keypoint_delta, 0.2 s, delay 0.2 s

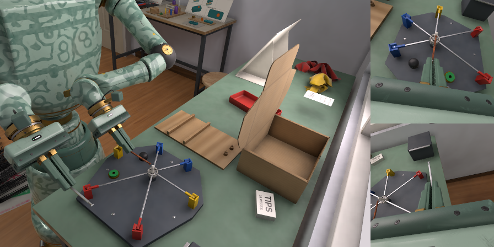R -205 437 347, 67 57 -47, -58 1 -82, 3. L -118 519 553, 64 62 -46, -58 1 -81, 3. Base. Camera 596, 6 60 80, 100 -9 0

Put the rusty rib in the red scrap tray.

R500500500497500496503500504 L496475502503500505498501497 B500500500
